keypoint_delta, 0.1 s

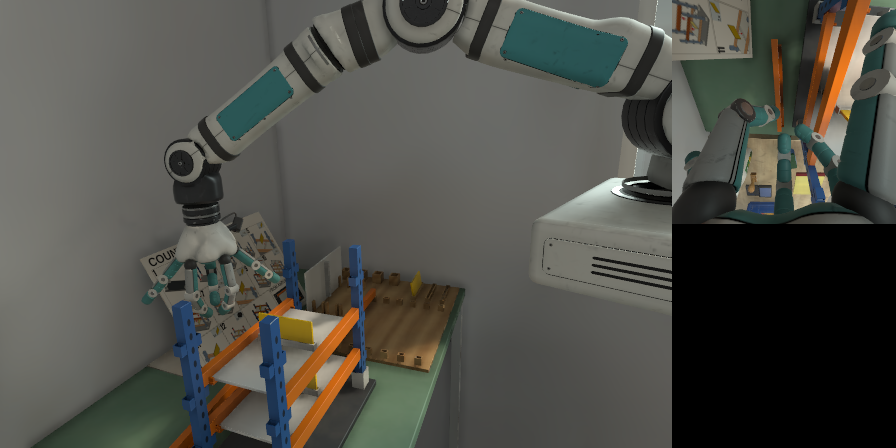R -229 322 683, 1 100 0, 28 -1 -96, 28, tips 0 -22 146, 113 -37 129, 13 18 147, -13 18 147, -113 -37 129. Base. Camera 1368, -1 26 96, 100 5 0

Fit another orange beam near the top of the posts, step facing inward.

R487558496485499489511500512t500501500i500500500m500500500r500500500l500500500
